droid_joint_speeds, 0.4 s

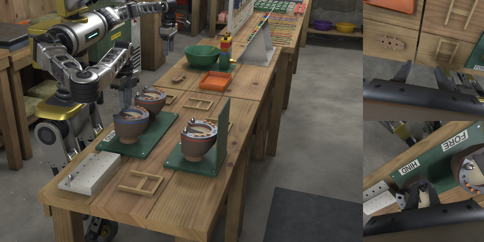R joints 80 41 -81 135 -94 97 -69, 289 -117 1004, 0 0 -100, 31 95 0, 23. L joints 135 95 -121 125 -85 103 28, 300 390 1063, 0 0 -100, -7 -100 0, 60. Torso joints 465. Base. Camera 864 -1457 1653, -23 87 -44, 96 27 2

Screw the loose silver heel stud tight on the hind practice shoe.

[0.04, 0.01, -0.06, 0.00, 0.00, -0.04, -2.17, 0.79, -0.01, 0.00, -0.01, 0.00, -0.01, -0.01, 0.00, 0.46, 0.004, 0.000, 0.000, 0.000]
